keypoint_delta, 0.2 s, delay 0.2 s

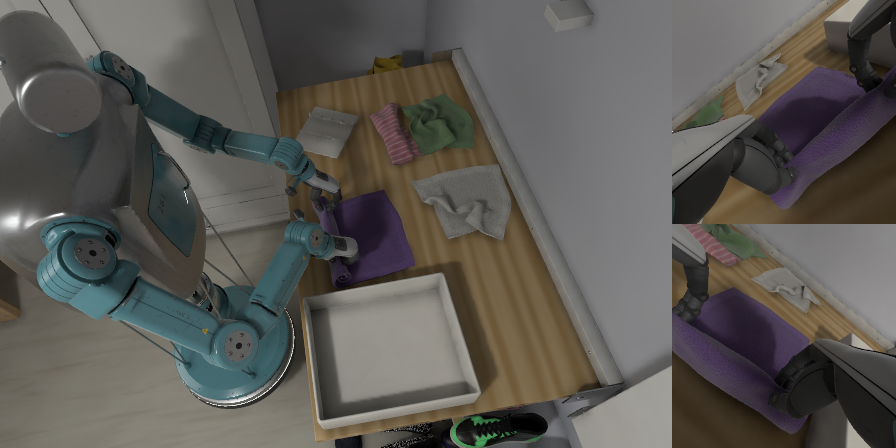R -106 1069 576, -22 97 9, 96 20 18, 10, tips 16 34 124, 21 58 125, 5 60 124. L -146 1068 747, -17 97 -15, -96 -20 -18, 7, tips 15 -37 123, 21 -58 124, 4 -60 124. Base. Camera 1915, -9 84 54, 99 11 0

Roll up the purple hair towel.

R541509509483493498462494494t501511497i500493498m500498499 L540510509481492497466493494t502491497i500505498m500501500 B500500500
